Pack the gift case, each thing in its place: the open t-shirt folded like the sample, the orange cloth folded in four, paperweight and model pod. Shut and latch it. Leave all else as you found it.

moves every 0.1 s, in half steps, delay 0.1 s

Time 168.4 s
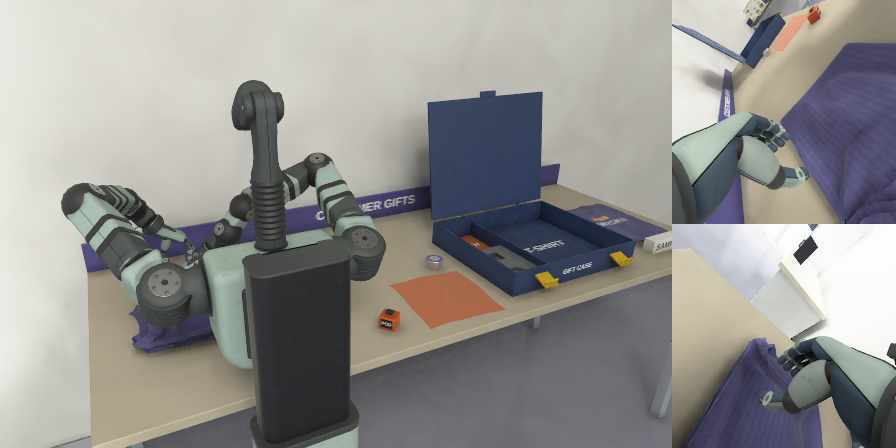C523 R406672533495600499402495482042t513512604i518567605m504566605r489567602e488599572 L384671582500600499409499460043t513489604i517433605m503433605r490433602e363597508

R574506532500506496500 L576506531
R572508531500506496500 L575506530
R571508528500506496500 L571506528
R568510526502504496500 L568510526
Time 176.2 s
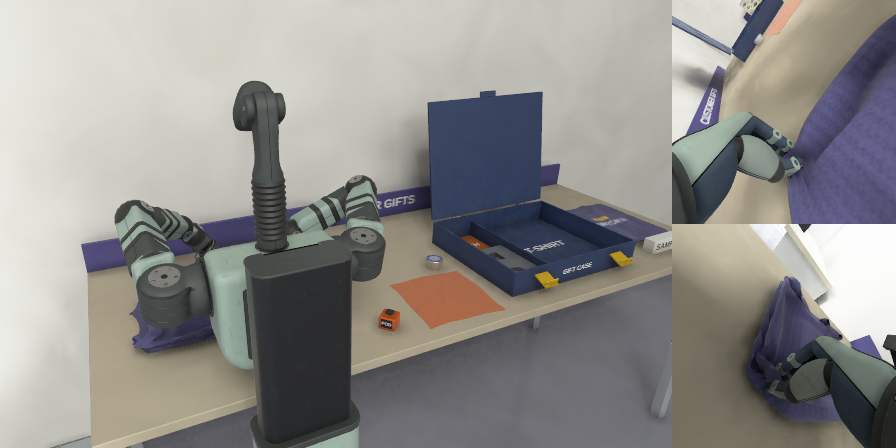C523 R435698549500600501400500492003t511526605i518541605m502540605r489539603e515618581 L415699597500600500409500459004t513476604i519460605m503459605r489461602e379615528

Li498517491m501509496
Lt504468486
Lm501510495
hold
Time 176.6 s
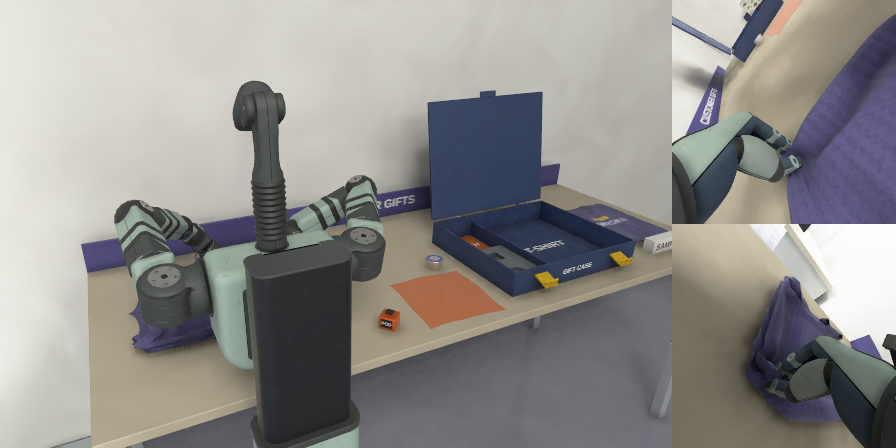C523 R435698549500600501400500493003t512526605i518541605m504541605r489540603e515618581 L415699597500600500409500459003t513475604i517459605m506459605r489460603e378615528

L497504496
R502496496e502496501 L497496496i498519490e501496503
R502482496e502482501 L496484498e501484503
R500468496e500468500 L499468497e501470503
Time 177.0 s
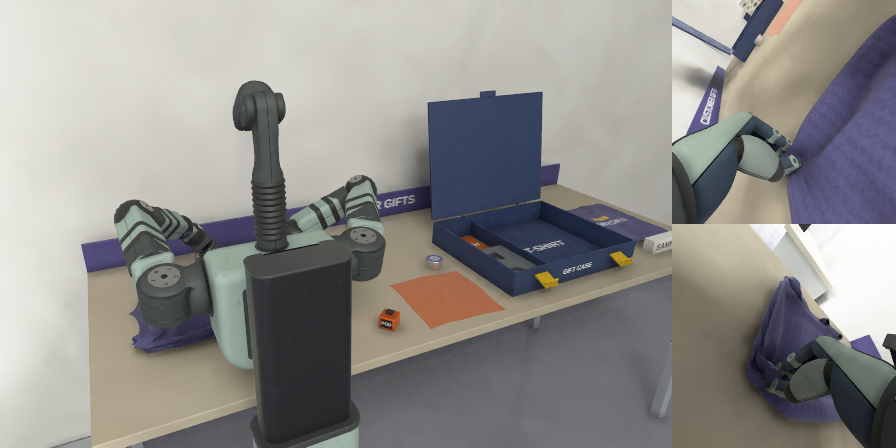C523 R435697549500600500400500493003t512526605i518541605m504541605r489540603e515618581 L415698597500600500409500459003t513474604i517459605m502460605r489461602e378615528

R499454497e500458500 L502454496e502460501
R500444496e503448499 L502442496e500452500
R501444498e503448499 L499444497e502454501
R501452498e502456501 L499452497e502458501
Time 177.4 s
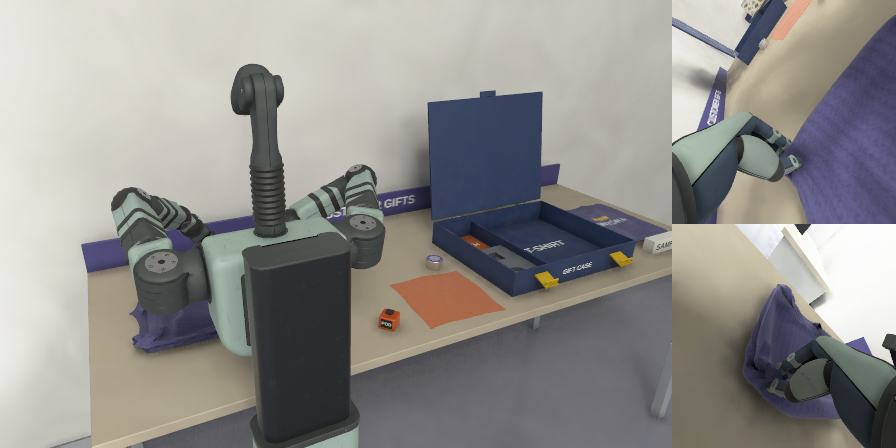C523 R435688549500600500400500492003t512526605i518541605m504541605r489540603e515609581 L414689597500600500409500459003t513474604i518459605m502460605r489461602e378606528

R500454500e500456500 L501454498e504460502
R501458498e500458500 L501456498e502462501
R501462498e500462500 L501460498e501466503
R499456497e500460500 L499456497e501462503
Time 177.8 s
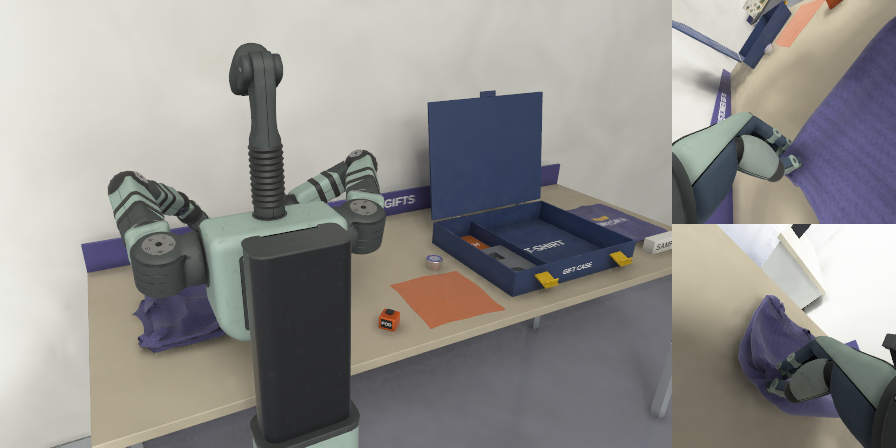C523 R435679549500600500400500492003t512526605i518541605m505541605r489540603e515599581 L414680597500600500409500459003t513474604i518459605m502460605r489461602e378596527

R499454497e500458500 L499454497e504460502
R502462496e500464500 L501460498e504466502
R501464498e502466501 L502464496e503470504
R501462498e502464501 L501462498e503466504
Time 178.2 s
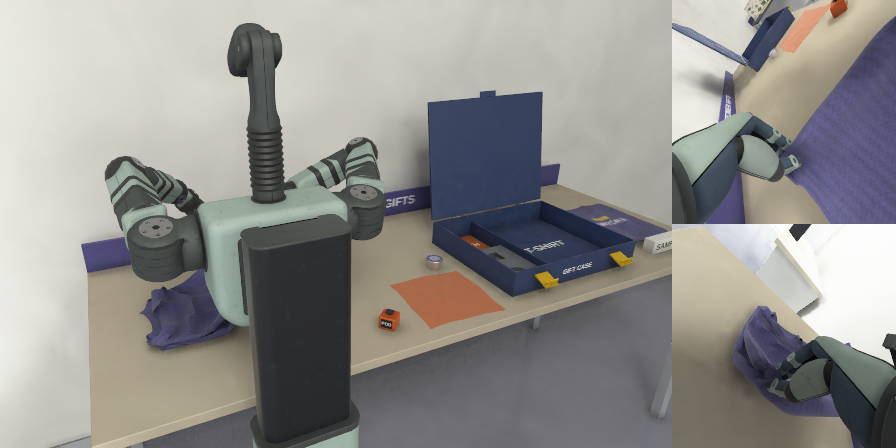C523 R435670549500600500400500492002t512526605i518541605m505541605r489540603e515591581 L414671597500600500409500459003t513474604i518459605m502460605r489461602e378588527

R501456498e500458500 L499456497e501462503
R501454498e500456500 L501454498e501460503
R499456497e500458500 L501454498e503460504
R499464497e499464502 L502462496e504466505
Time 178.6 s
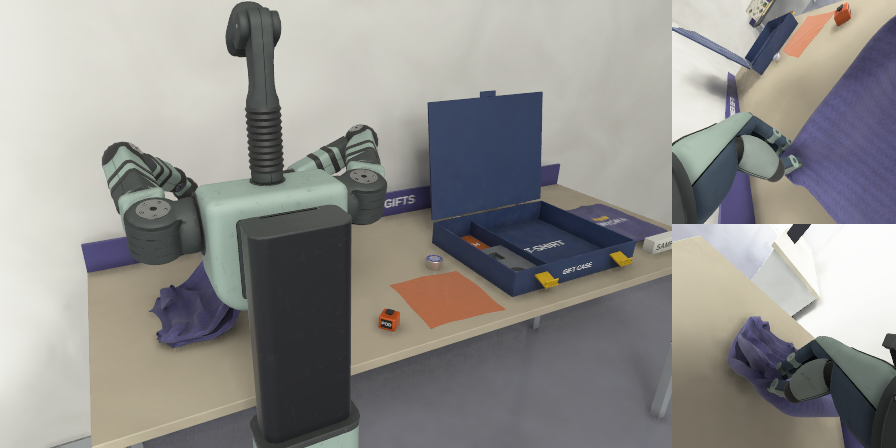C523 R435661549500600500400500492002t512526605i518541605m505541605r489540603e515582581 L414662597500600500409500459003t513474604i518459605m502460605r489461602e378579527

R500474496e499474502 L500474496e503476504
Re497488501 L499488497
R501496498
hold
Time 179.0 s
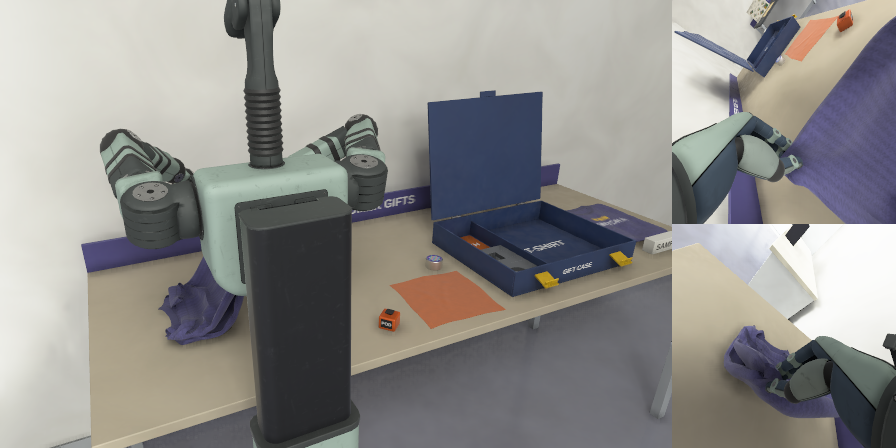C523 R435656549500600500400500492002t512526605i518541605m504541605r489540603e514576582 L414657597500600500409500459003t513474604i518459605m502460605r489461602e378573528

hold
hold
hold
hold
R497484496 L499484497
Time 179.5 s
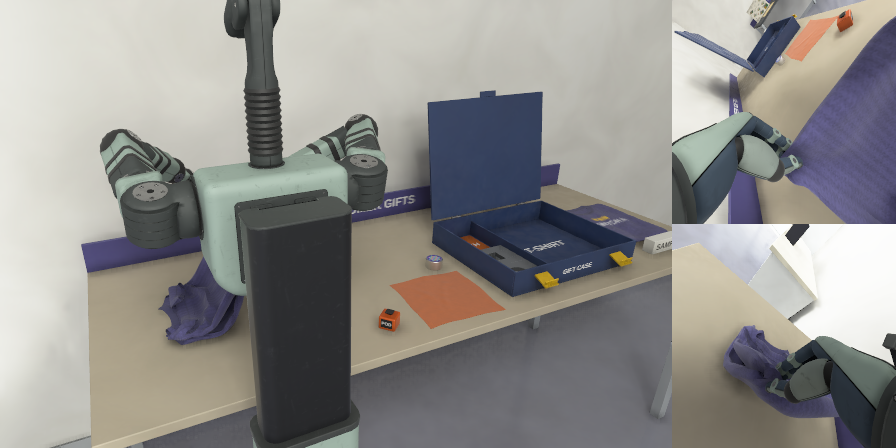C523 R435656549500600500400500492002t512526605i518541605m505541605r489540603e515576582 L414657597500600500409500459003t513474604i518459605m502460605r489461602e378573528

R497470496 L499470497
R496452495 L498452495
R496442495 L498440495
R495434493 L498432495
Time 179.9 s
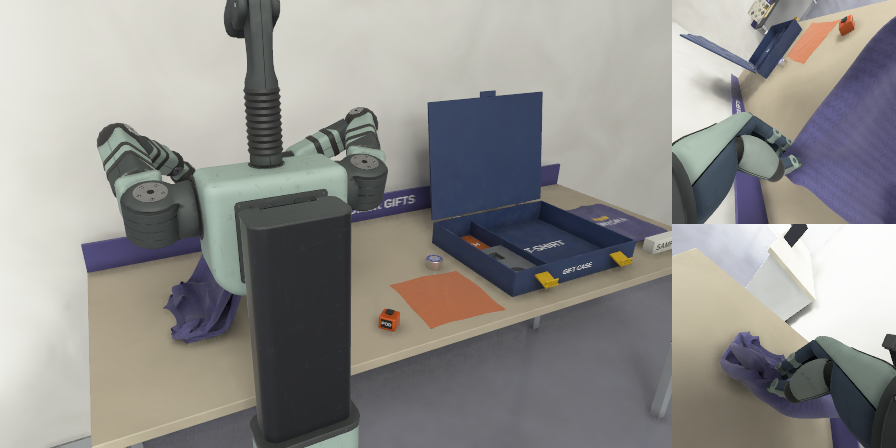C523 R435649549500600500400500493002t512526605i518541605m505541605r489540603e515572581 L414650597500600500409500459003t513474604i518459605m502460605r489461602e378570527

R497434494500500500500 L497432494
R496434495499500502500 L496432495
R496434498e516466486 L497434496
R498432499 L497432496500498500500
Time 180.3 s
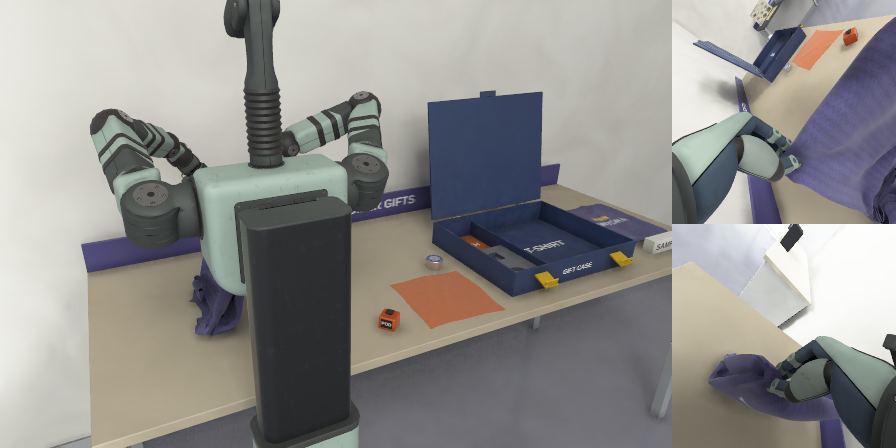C523 R434636548500600500400500493002t512526605i518541605m505541605r489540603e516561578 L413636596500600500409500459003t513474604i518459605m502460605r489461602e377561523

R500432500 L496430495500496500500
R501430498 L496428495500496500500
R501428498 L496428495500496500500
R500430500 L496430495500496500500
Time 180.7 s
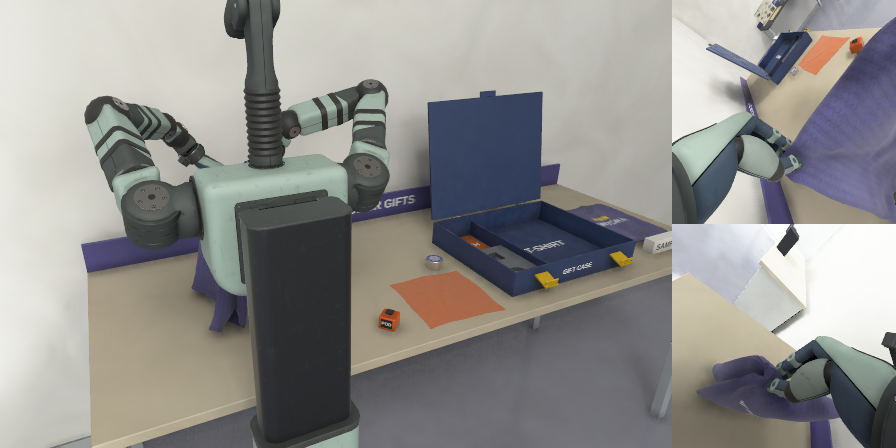C523 R434622549500600500400500493002t512526605i518541605m505541605r489540603e520553574 L412622596500600500410500457003t513474604i518459605m502460605r489461602e377554520

R502434501 L494434495500496500500
R504444502 L493444496500492500500
R503452504e514488491 L490454497500488500500
R507460508e513496496 L487460495501482498500
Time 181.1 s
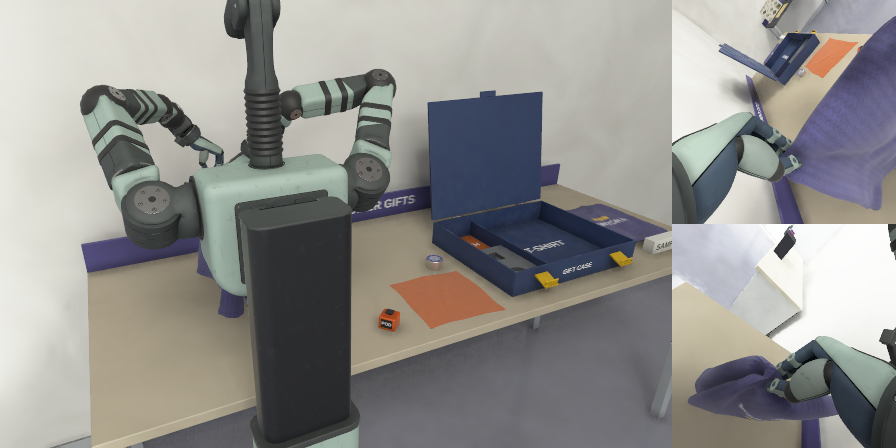C523 R434609549500600500400500493002t512526605i518541605m505541605r489540603e524547569 L411610596500600500412500453003t513474604i518459605m502460605r489461602e378548516

R511466513 L483464493501478498500
R513470518 L481468493501478498500
R516472522 L480470492501478498500t504468486
R517474523 L480474492503478499500e483496480
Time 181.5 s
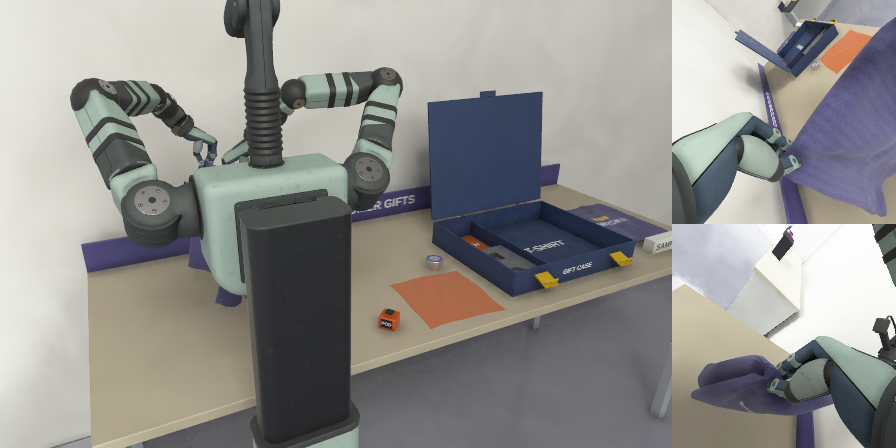C523 R436602553500600500400500493002t512526605i518541605m505541605r489540603e528546568 L407603595501600501420502440003t513474604i518459605m502460605r489461602e376544511

R518476525 L479476493503476499500
R517478524 L480478492501476498500m503510495
R514480525502500501500 L480478492501476498500
R511482526 L482480491503478499500
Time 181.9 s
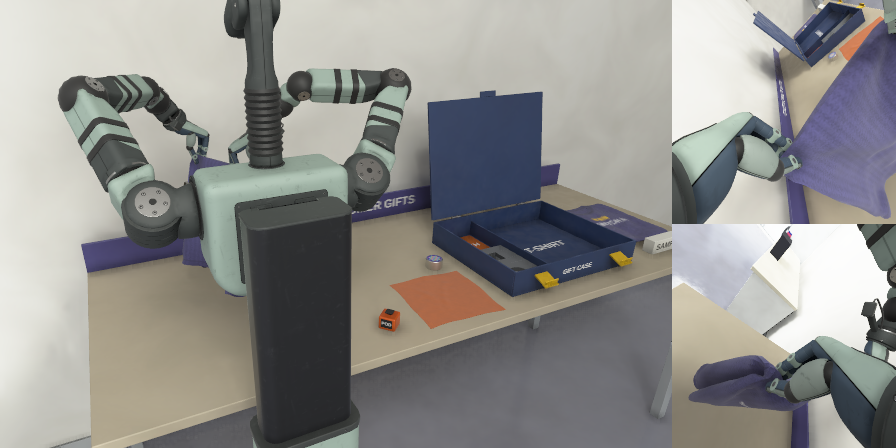C523 R440597558499600500400499493002t512526605i518541605m505541605r489540603e533546566 L403598594502600502431503427003t512474605i518458605m502459606r489461602e373542506

R510480528 L481482493503478499500
R509482530499500502500 L482482491503476499500i497520490
R507484533501500503500m500490495 L482484491503476499500
R507486533501500503500 L482484491503478499500m503511494
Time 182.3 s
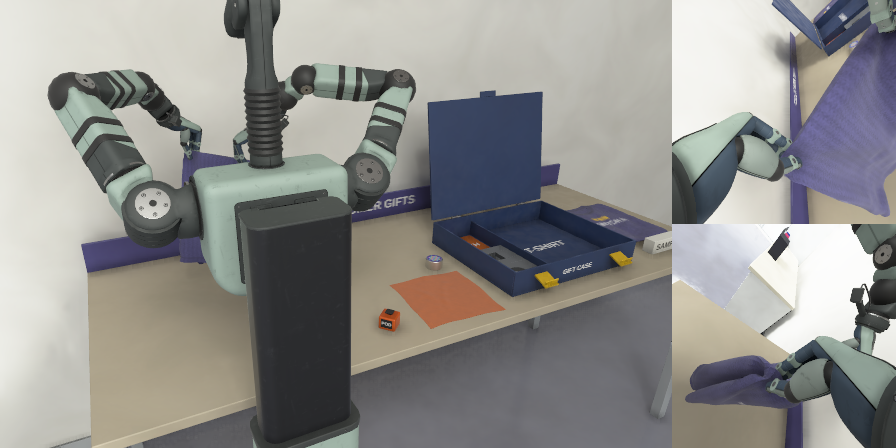C523 R441594565498600500400498493002t512526605i518541605m504541605r489540603e535547566 L399594593503600505445505417003t512474605i518459605m502459606r489461602e371540502

R507486535 L482486491501478498500t505467485
R505488534501500503500t505535484 L484486492503476499500
R503488533 L487488491503476499500
R505490534 L488488489503476499500
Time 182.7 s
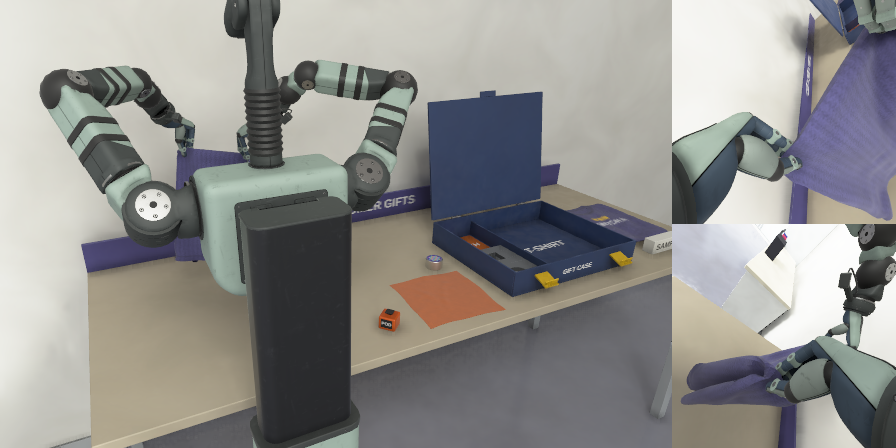C523 R442591573496600500400496493002t511526605i518541605m502541606r488541604e537547566 L395592592503600507459507409003t512474605i518459605m503459606r489461602e370538497

R505490534499502502500i498481490 L486490488502476501500
R502490535 L489490487502478501500
R502492535501500503500r502493496 L490492485503478499500
R499494536501500503500i498481490 L492492485503476499500
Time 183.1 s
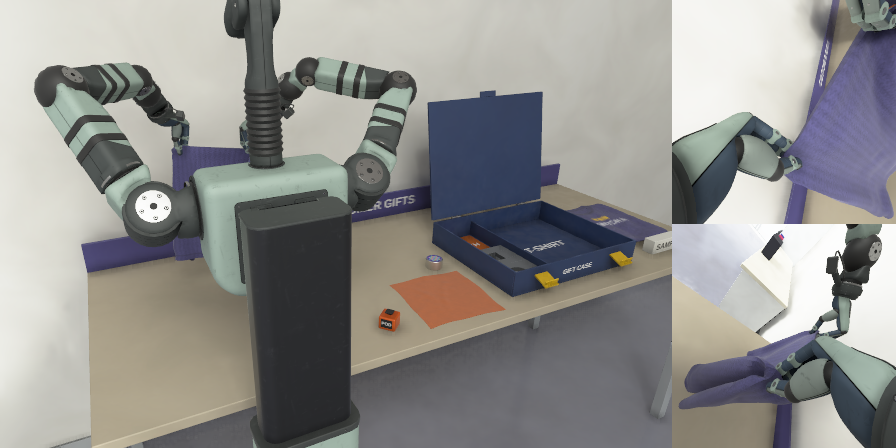C523 R442589580495600499400495493002t511526605i517541605m502541606r488542604e536548566 L393590590502600508475509404003t512474605i518459605m503459606r489461602e370536494

R499494536 L491492486502476501500
R498494535 L493492487502476501500
R498494535501502503500 L494494486503478499500
R496494534 L496494487503478499500
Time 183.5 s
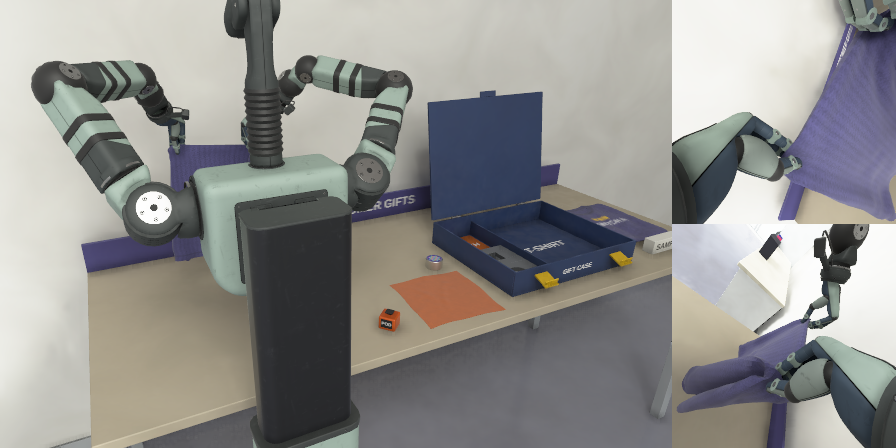C523 R442588588493600499401493492003t511526605i518541605m502541606r488541603e534547567 L391589588501599510492510401002t512474605i518459605m503459606r489461602e370534491

R493496535 L496494487502476501500
R493496535 L497496485502476501500
R493496535e476506512 L497496485504476502500
R494496533502502501500e476506512 L499496484504476502500
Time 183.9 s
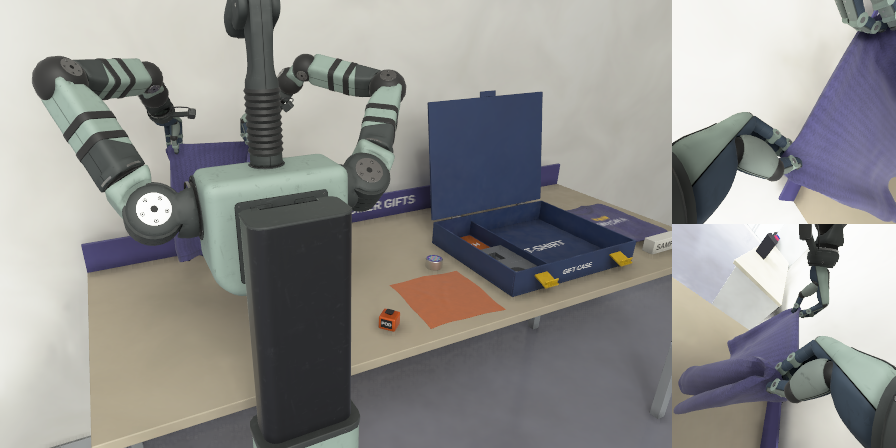C523 R440587596492600499401492492003t511526605i518541605m502541606r488542604e530547568 L391588586499599512508512401002t512474605i518459605m503459606r489461602e372531489

R494498533e476502508 L501496485502478501500
R495498527 L500498487500482500500
R497498519500502500500 L499500488499486502500
R499498511m503489494 L497500492499492502500
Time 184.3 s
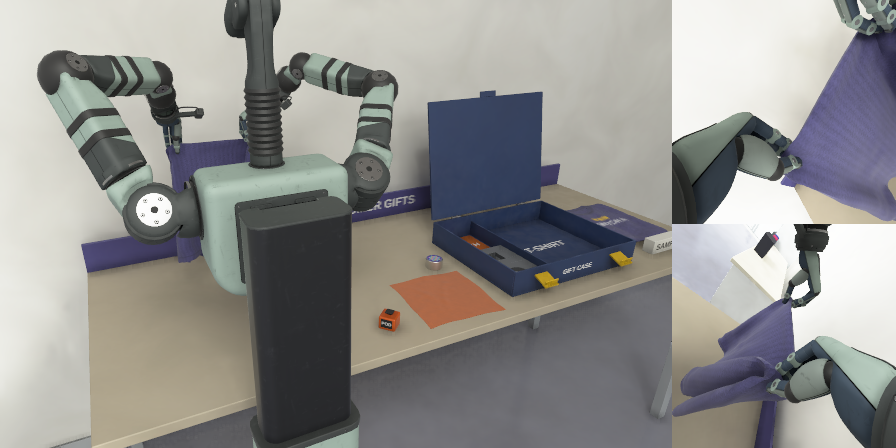C523 R438587602491600500401491492003t511526605i518541605m502541606r488542604e525548569 L392587584497599514522514404002t512474605i518458605m503459606r489461602e375529489

hold
hold
hold
L497500494
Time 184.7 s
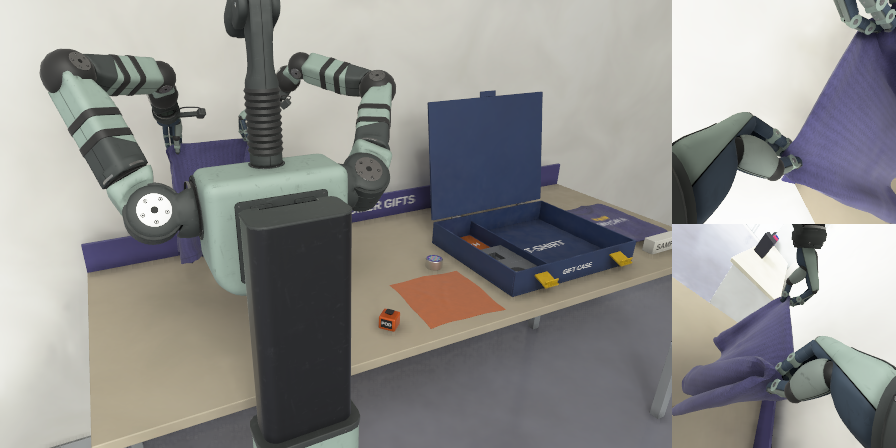C523 R437587603491600499401491492003t511526605i518541605m501541606r488542604e524547570 L392587584497599514525514404002t512474605i518458605m503459606r489461602e376528489

hold
L497500494500500500500
hold
hold
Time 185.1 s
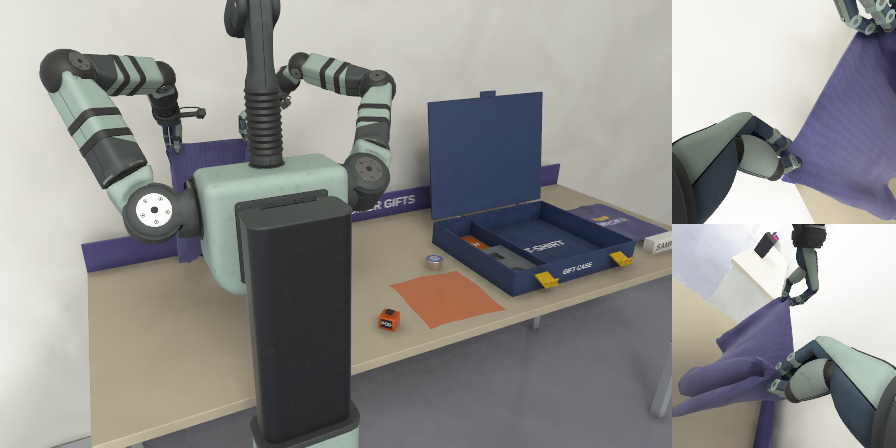C523 R437587603491600499401491492003t511526605i518541605m501541606r488542604e524547570 L392587583497599514525514404002t512474605i518458605m503459606r489461602e376528489

hold
hold
hold
hold
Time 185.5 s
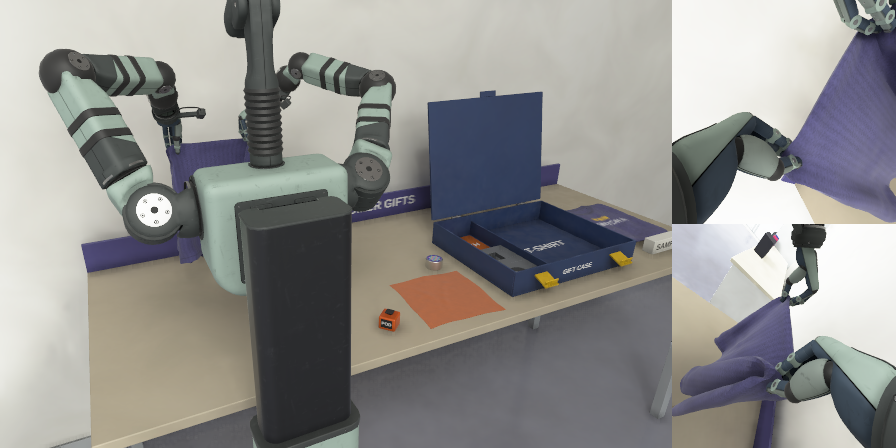C523 R437587603491600499401491492003t511526605i518541605m501541606r488542604e524547570 L392587583497599514525514404002t512474605i518458605m503459606r489461602e376528489

hold
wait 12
R507500499501498498500 L499500497
R510500498502490496500 L502500501499502502500
R513498500504482493500 L507500504
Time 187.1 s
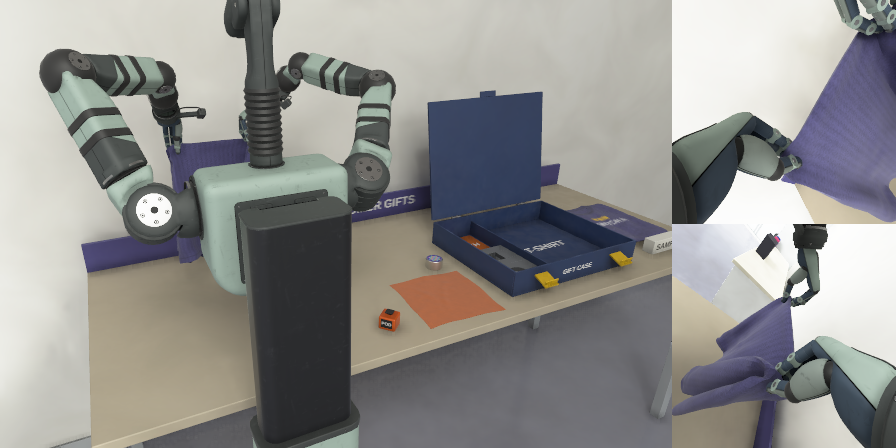C523 R438587602492600499401492489003t511526605i518541605m501541606r488542604e524547570 L392587584497599514525514404002t512474605i518458605m503459606r489461602e376528489

R516498499506478489500 L511502508497504501500
R515498497506474488500 L513502509498504499500
R516500495505472487500 L511500508500504500500
R516500495505472487500 L512500506500504500500e500508518
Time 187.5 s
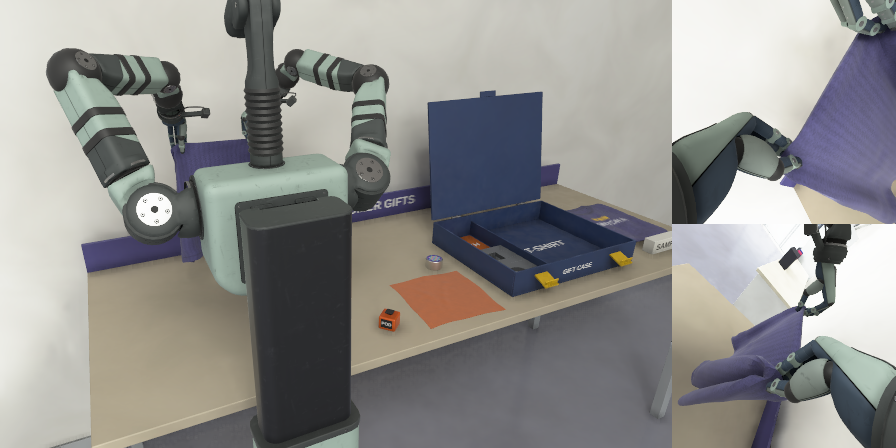C523 R441587603499600502404499472002t511526605i518541605m501541606r489541603e519544568 L395588586497599514523514404002t512474605i518458605m503459606r489461602e378528491

R516500495505472487500 L514500507500506500500
R516500495506472488500 L513500509
R516500495506472488500 L515500510500504500500
R518500496505472487500 L515500510500504500500
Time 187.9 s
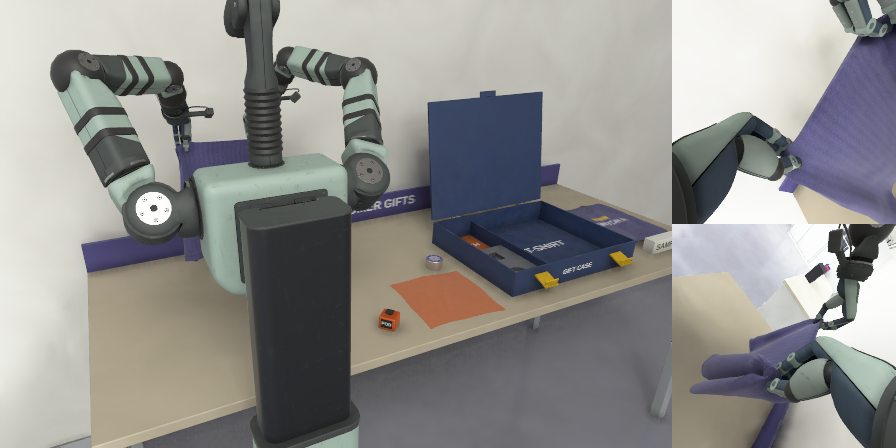C523 R444587602506600506412508453002t512526605i518541605m502540606r489540603e512539565 L397588589497599514520514403002t512474605i518458605m503459606r489461602e378529494

R516498495505472487500 L516500508500504500500
R516498495506472489500 L513500509500504500500
R517498493507472490500 L513498509500504500500
R517500493509472491500 L514498507500504500500
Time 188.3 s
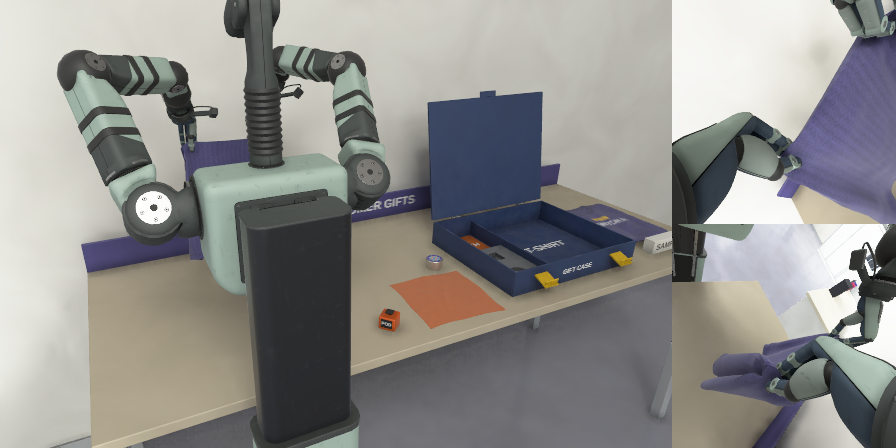C523 R447587602512599512425517437002t513526606i518541605m502540606r489538602e505536562 L400588591497599514517514403002t512474605i518458605m503459606r489461602e380529496

R519500494511472492500 L516498508
R519500494510472494500 L513500509500502500500
R519500494510472494500 L513500509500504500500
R519500494510472494500 L513498509
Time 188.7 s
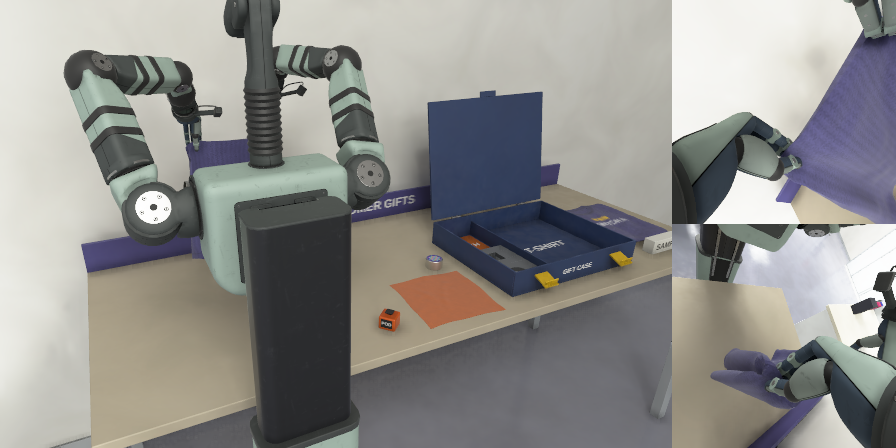C523 R451587602514597521440525424002t513526606i518541605m502539605r489537601e502532558 L403588594498599514515514402002t512474605i518459605m503459606r489461602e382529499

R519500494511472492500 L511498508500502500500
R519500494511472492500 L511498508500502500500
R519498494510472494500 L511498508500504500500
R519498494510472494500 L512500506
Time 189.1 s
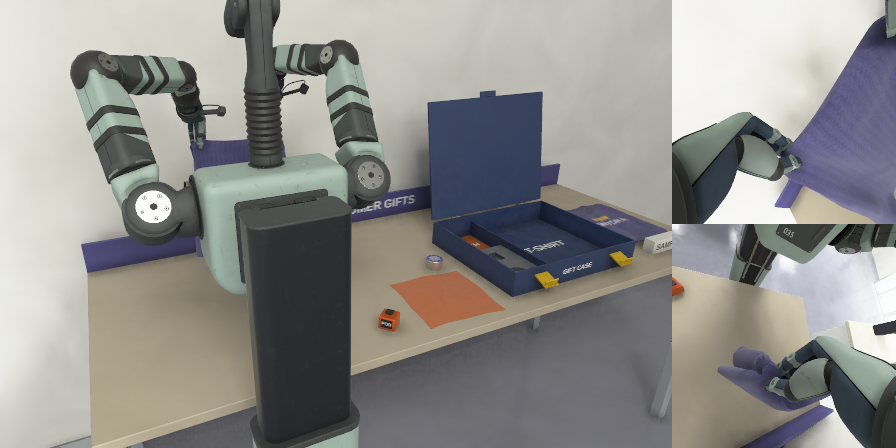C523 R455588602514594532458534416001t514526606i518541605m502539605r490537601e500529553 L405588596498599513513514402002t512474605i518459605m503459606r489461602e384530501

R519500494510472494500 L512500506500502500500
R514500494509476496500 L510498507501502498500
R511500497506484497500 L507498504
R506498497504492497500t502535483
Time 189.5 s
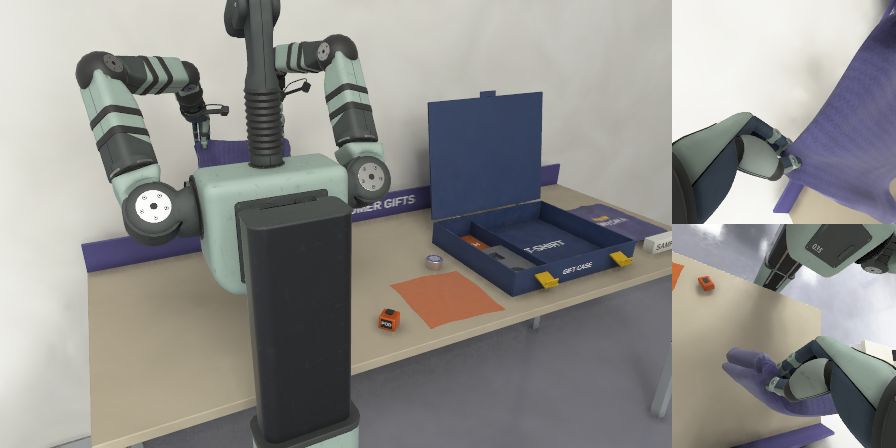C523 R458588602510591540475541412001t514526606i518541605m502539605r490536601e499526549 L407588598499599513511514402002t512474605i518459605m503459606r489461602e385530503

L501498498
hold
hold
hold
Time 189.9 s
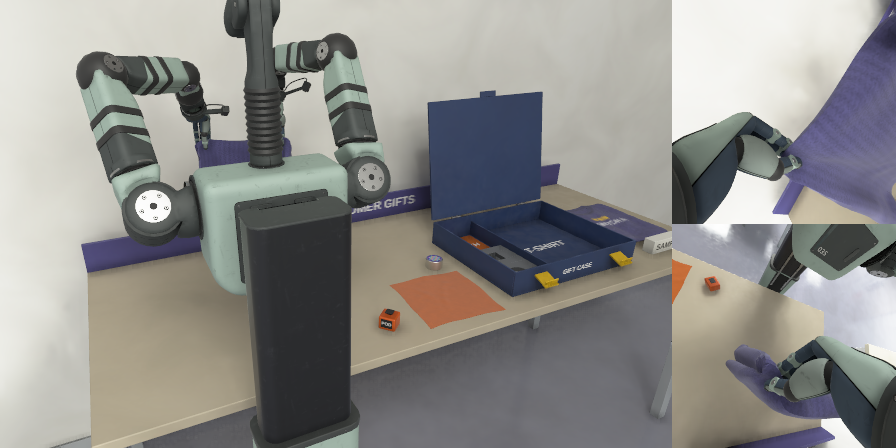C523 R459588602510591541477542412001t515526606i518541605m502539605r490536601e499525547 L407588598499599514511514402002t512474605i518459605m503459606r489461602e386530503

hold
L500498496
hold
hold
hold
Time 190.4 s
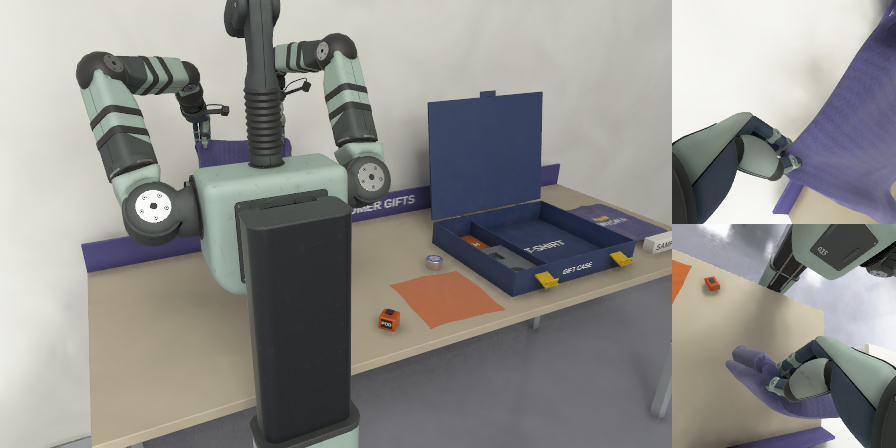C523 R459588602510591541477542412001t515526606i518541605m502539605r490536601e499525547 L407588598499599514511514402002t512474605i518459605m503459606r489461602e386530503

L502498496
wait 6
B500499500
B499496501
B498493501
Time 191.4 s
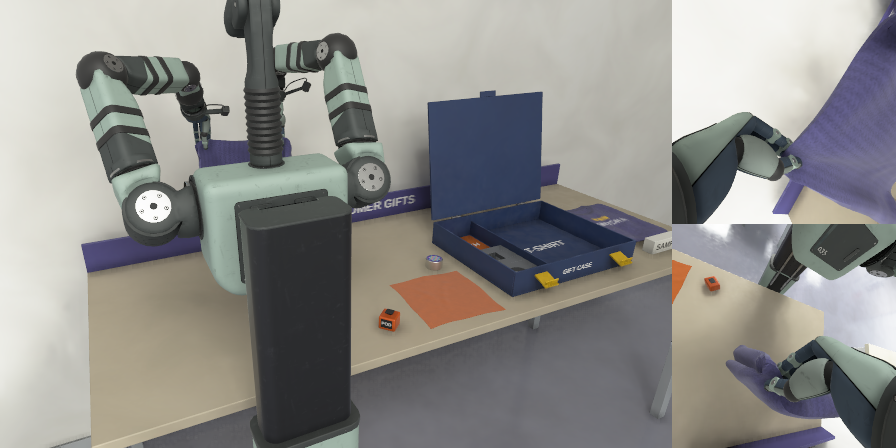C523 R459588602510591541477542412001t514526606i518542605m502539605r490536601e499525547 L407588598499599514511514402002t512474605i518459605m503459606r489461602e386530503

R505500496 B497489502
B496485502
B496481503
B495478503
